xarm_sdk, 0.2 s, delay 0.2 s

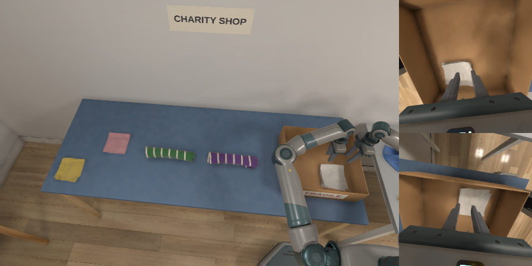R 628 -88 969, -9 12 -99, -100 0 10, 34. L 627 17 968, -9 -12 -99, 100 1 -9, 35. Base. Camera -81 664 2245, 53 7 -85, 11 -99 -2
right.set_servo_cartesian([627.6, -88.4, 968.8, 174.5, 6.9, -90.7])
right.set_gripper_position(228)
left.set_servo_cartesian([627.1, 16.5, 968.3, -174.8, 6.8, 91.3])
left.set_gripper_position(230)
base.move(0.0, 0.0, 0.0)

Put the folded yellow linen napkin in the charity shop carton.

right.set_servo_cartesian([591.8, -72.5, 1006.2, 179.6, 7.0, -90.1])
right.set_gripper_position(255)
left.set_servo_cartesian([591.7, 37.4, 1005.2, -180.1, 6.9, 90.8])
left.set_gripper_position(250)
base.move(0.1, 0.0, 0.0)
